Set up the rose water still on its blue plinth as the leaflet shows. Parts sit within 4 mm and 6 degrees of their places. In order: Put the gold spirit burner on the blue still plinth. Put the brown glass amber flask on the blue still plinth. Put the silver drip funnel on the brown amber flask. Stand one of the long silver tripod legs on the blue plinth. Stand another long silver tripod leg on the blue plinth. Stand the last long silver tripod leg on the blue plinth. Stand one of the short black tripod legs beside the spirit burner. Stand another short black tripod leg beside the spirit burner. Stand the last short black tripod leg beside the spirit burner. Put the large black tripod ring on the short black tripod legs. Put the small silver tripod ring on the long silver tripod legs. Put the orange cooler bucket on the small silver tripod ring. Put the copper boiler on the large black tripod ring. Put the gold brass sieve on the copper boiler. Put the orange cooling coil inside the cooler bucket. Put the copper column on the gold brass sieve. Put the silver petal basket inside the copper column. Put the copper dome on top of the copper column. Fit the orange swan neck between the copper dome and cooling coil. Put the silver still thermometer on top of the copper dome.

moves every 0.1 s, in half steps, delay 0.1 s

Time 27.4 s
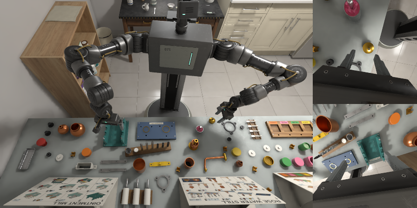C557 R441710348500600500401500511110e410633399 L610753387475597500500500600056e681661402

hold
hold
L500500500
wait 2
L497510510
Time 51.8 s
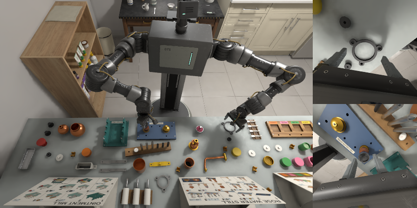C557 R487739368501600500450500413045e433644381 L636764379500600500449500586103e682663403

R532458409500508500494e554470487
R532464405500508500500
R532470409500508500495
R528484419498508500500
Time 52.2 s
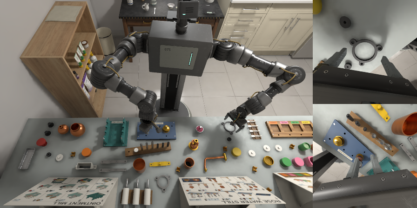C557 R493729350500600501445501416033e443637378 L636764379500600500449500586103e682663403

R520502440498506502500
R508520467
R501522488
hold
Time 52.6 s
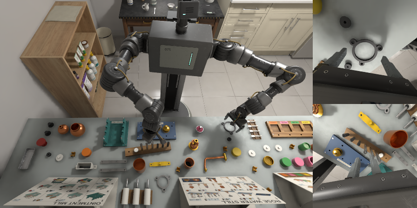C557 R497729338500600500442500419028e454638375 L636764379500600500449500586103e682663403

R498502500
hold
hold
hold
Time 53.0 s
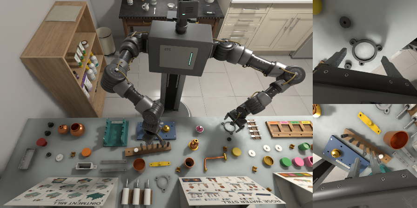C557 R497730337500600500442500419028e454639375 L636764379500600500449500586103e682663403

R500522500
R500542500
R500556500
R500554500
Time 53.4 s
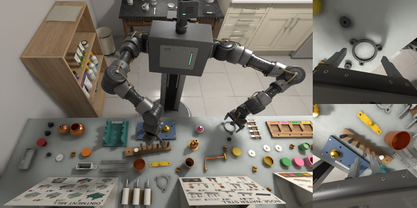C557 R497735337500600500442500419028e454642375 L636764379500600500449500586103e682663403

R500544502
R498530502
R500516500
hold
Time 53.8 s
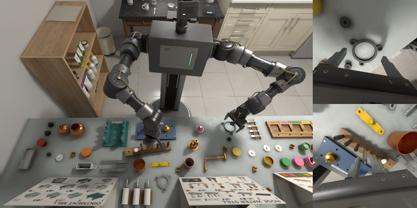C557 R497744337500600500442500419028e455649373 L636764379500600500449500586103e682663403

hold
R500500502500500500472
hold
hold
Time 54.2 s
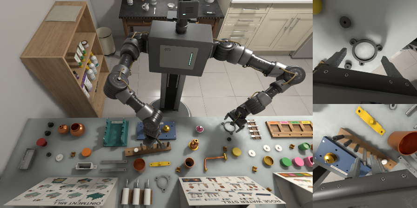C557 R497745337500600500442500419021e455649373 L636764379500600500449500586103e682663403

hold
hold
hold
R500484500
R500468502e498472504
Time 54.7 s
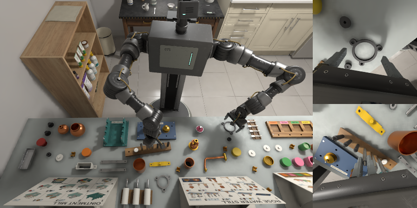C557 R497744337500600500442500419013e455649373 L636764379500600500449500586103e682663403

R502454516500498500500e491460507
R505450537500492500500
R512458568500484500500
R516474597502478500500
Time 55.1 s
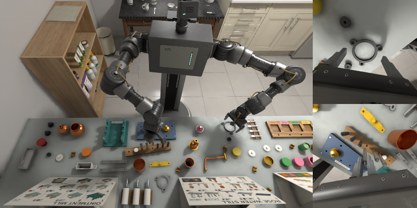C557 R498735342500600499445499417013e453642375 L636764379500600500449500586103e682663403

R518488611502476500500e472480511
R516496613502476498500e483486508
R512502614502474500500
R505506607502474500500
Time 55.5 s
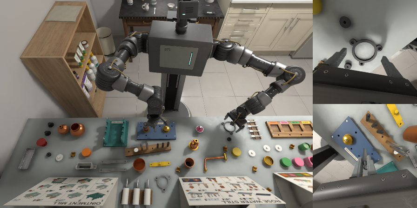C557 R501733365500600499460499409013e448638377 L636764379500600500449500586103e682663403

R479518572502476500500
R458528531502482500500
R461534507502488500500
R480532499
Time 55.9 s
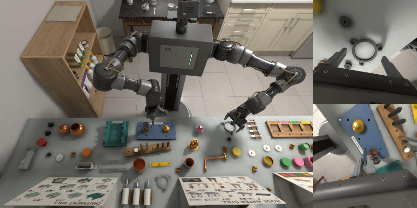C557 R497737377500600500474500403013e443640378 L636764379500600500449500586103e682663403

R494522499500496500500
hold
hold
hold
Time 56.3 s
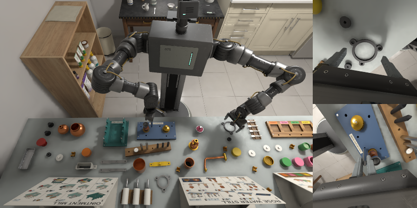C557 R495740377500600500477500403013e441644378 L636764379500600500449500586103e682663403

hold
R500508500
R502518500
R500522500
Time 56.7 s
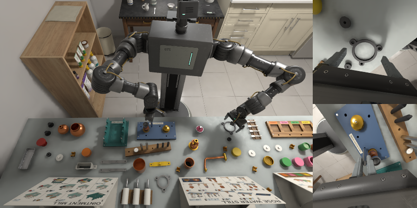C557 R495742377500600500477500403013e441644378 L636764379500600500449500586103e682663403

R500518500
R500516500
R500516500
R500510500498502498500
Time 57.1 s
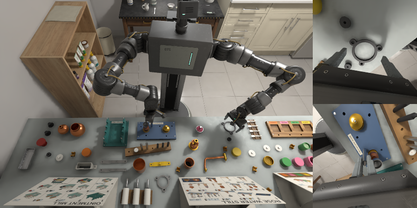C557 R495746377500600500477500403013e442648377 L636764379500600500449500586103e682663403

hold
hold
R502500500500500500500
hold
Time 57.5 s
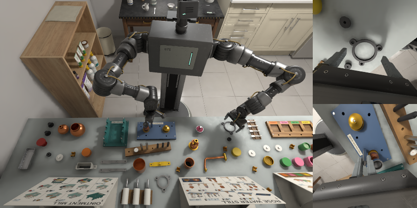C557 R495746377500600500476500403013e441649377 L636764379500600500449500586103e682663403

hold
R500500500
R500500500500500498512
hold
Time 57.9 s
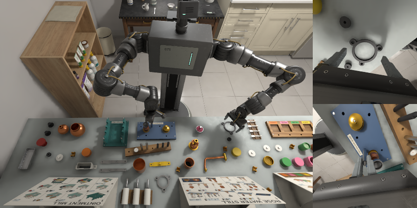C557 R495746377500600500476500403013e442649377 L636764379500600500449500586103e682663403

hold
hold
R500490500
R500470500e501468504
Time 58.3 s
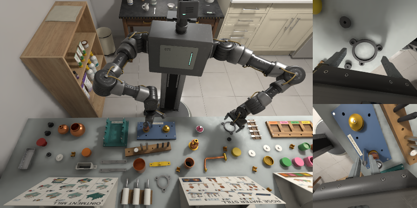C557 R495746377500600500476500403025e441649377 L636764379500600500449500586103e682663403

R499446496500502500500
R497426492500504500500
R494426469500512500500
R490442438500520500500
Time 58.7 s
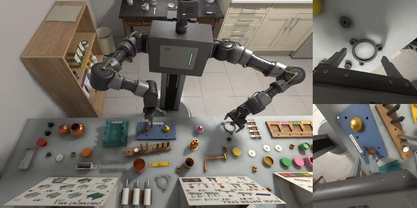C557 R495734375501600500474500404025e440640379 L636764379500600500449500586103e682663403

R485462411502524500503
R484478399500524500500
R483486397500524502500e521494495
R484488399500524502500e529494492
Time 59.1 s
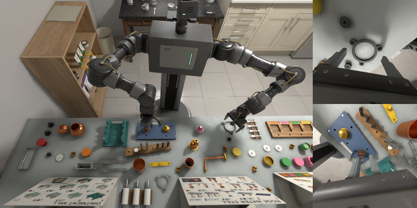C557 R492727357501600500458500409028e439635380 L636764379500600500449500586103e682663403

R484494403498524500500e534502488
R486508418498522500500
R487520440498516500500
R494528467500510500500
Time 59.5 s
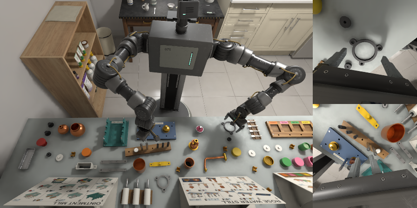C557 R489727339501600500444501417028e446635378 L636764379500600500449500586103e682663403

R498524488
R500512498
R500502500498500502500
hold
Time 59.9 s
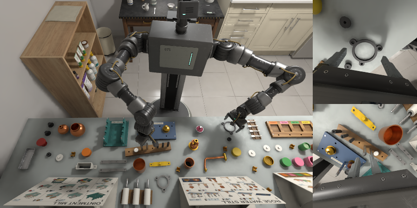C557 R489730336501600501441501419028e448639377 L636764379500600500449500586103e682663403

hold
hold
R500522502
R500544502
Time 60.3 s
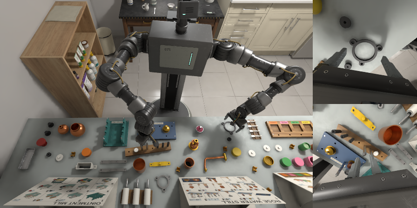C557 R489731336500600500441500419028e448639376 L636764379500600500449500586103e682663403

R500556500
R500554498
R500544500
R500530502
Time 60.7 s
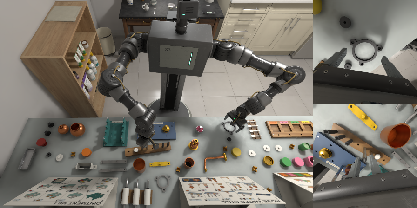C557 R489742336500600500441500419028e449646375 L636764379500600500449500586103e682663403

R500514502
hold
R500500500
R500500500500500500472
hold
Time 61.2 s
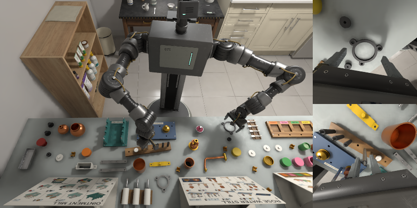C557 R489744336500600500441500419028e449649375 L636764379500600500449500586103e682663403

hold
hold
hold
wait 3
R500484500
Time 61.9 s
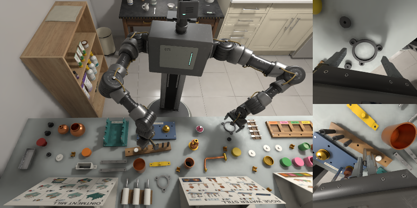C557 R489745336500600500441500419013e449649375 L636764379500600500449500586103e682663403

R500466500
R497444506e489460509
R496432518500498500500e482448514
R490416535500496500500e467436522
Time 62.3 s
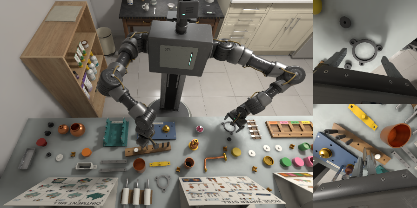C557 R489740336500600500441500419013e448645375 L636764379500600500449500586103e682663403

R484408550500494500500e456430531
R478408564500494500500e453422538
R477414574502494500500e452420546
R473434587502494500500e448436548
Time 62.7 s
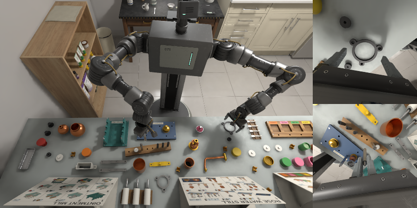C557 R486720345500600499444499417013e440630381 L636764379500600500449500586103e682663403

R470458597502494500500e440460547
R469500599502494498500e441488537
R470540593504494499500e449518520
R477578572502494500500
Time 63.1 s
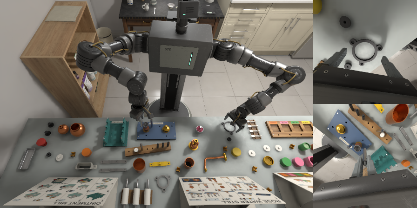C557 R480711364500600499448499415013e428621391 L636764379500600500449500586103e682663403

R486598547502496500500
R493602527502496500500
R496594514
R497570508
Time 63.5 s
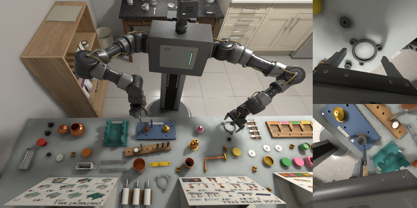C557 R476730375500600500451500413013e423634388 L636764379500600500449500586103e682663403

R500546504
R500520502498498500500
R500506500
R500500500
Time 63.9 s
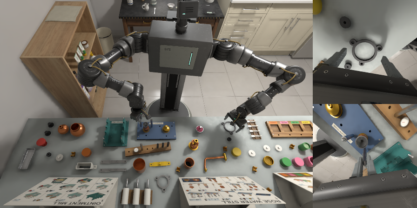C557 R476741376500600500452500412013e424642386 L636764379500600500449500586103e682663403

hold
hold
R500508500
R498516500
R498520500
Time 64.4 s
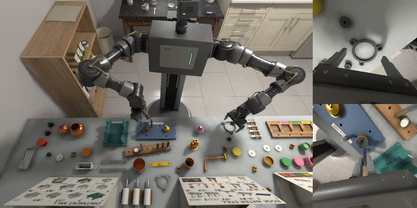C557 R476741376500600500452500412013e424643386 L636764379500600500449500586103e682663403

R498518500
R500518500
R500516500
hold
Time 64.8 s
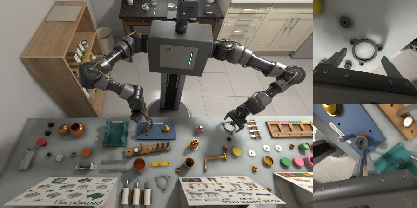C557 R476745376500600500452500412013e424646385 L636764379500600500449500586103e682663403

R500502500
hold
hold
R500500500500500500512
hold
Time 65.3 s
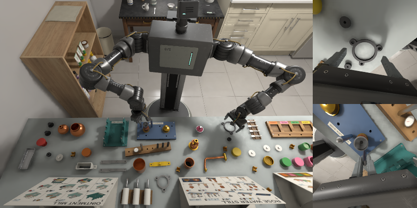C557 R476746376500600500452500412013e424647385 L636764379500600500449500586103e682663403

hold
hold
R500490500
R500470500
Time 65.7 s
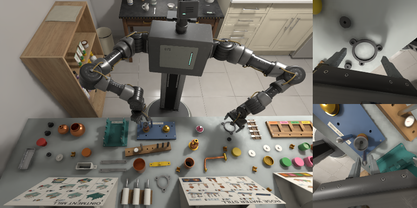C557 R476746376500600500452500412025e424647385 L636764379500600500449500586103e682663403

R500444496500502500500
R501424490500506500500
R504426468500514500500
R506442436502520500500
